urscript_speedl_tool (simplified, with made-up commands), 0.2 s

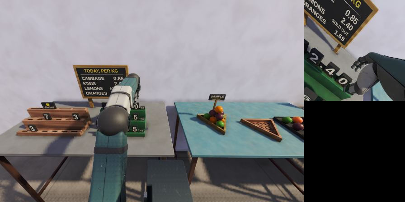R -118 406 777, 0 100 8, 3 -8 100, 54, tips 15 11 125, 24 80 126, 7 81 125. Base. Head -90 28. Camera 630, 0 47 88, 100 0 0

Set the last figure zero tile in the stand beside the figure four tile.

speedl(in_tool([-0.004, -0.110, -0.102, -0.04, -0.02, -0.06]), a=5)
rq_move(105)
set_thumb([0.000, 0.000, 0.000])
set_index([0.000, 0.000, 0.000])
set_middle([0.000, 0.000, 0.000])
set_base([0.000, 0.000, 0.00])
set_head([0.00, 0.00])
